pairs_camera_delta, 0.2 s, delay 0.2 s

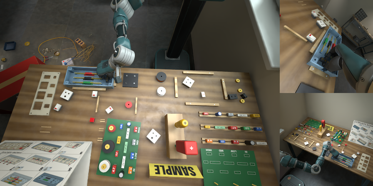R -181 -84 712, -5 33 94, -100 -5 -3, 1, tips 16 36 124, 17 59 125, 6 45 63, -10 43 56, -22 42 51. Base. Camera 667, 1 -33 -95

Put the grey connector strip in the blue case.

position x=+2 y=+3 z=+12 rotation rx=+0.2 ry=+0.0 rz=-0.5 grip=-1 thumb thumb_x=+5 thumb_y=+38 thumb_z=-20 index index_x=+7 index_y=-37 index_z=-21 middle middle_x=+0 middle_y=+0 middle_z=+1 ring ring_x=+0 ring_y=+0 ring_z=+0 little little_x=+0 little_y=+0 little_z=+1 | base forward=+0 left=+0 turn_left=+0.0
